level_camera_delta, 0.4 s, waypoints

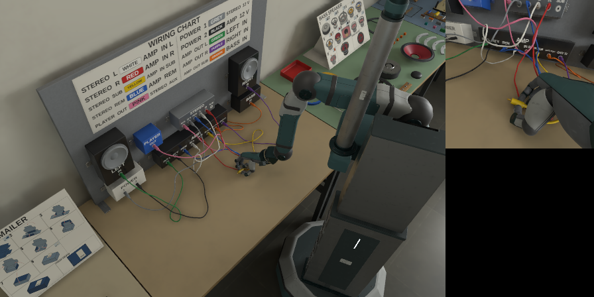R 72 1327 966, -44 84 -33, -61 -1 79, 1, tips 18 34 106, 19 56 107, 6 44 70. Base. Camera 1326, 0 77 64, 100 0 0

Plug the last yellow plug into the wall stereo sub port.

R502494499500499499499t501511494i502489495m500500496 B500500500
